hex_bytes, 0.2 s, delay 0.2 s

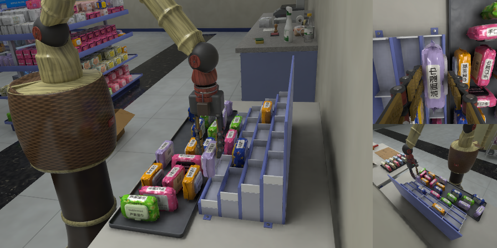R 27 482 903, 0 100 1, -95 0 30, 44. Base. Camera 678, -4 40 92, 100 10 0

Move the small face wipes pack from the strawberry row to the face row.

7F4810805800800800B09800800800
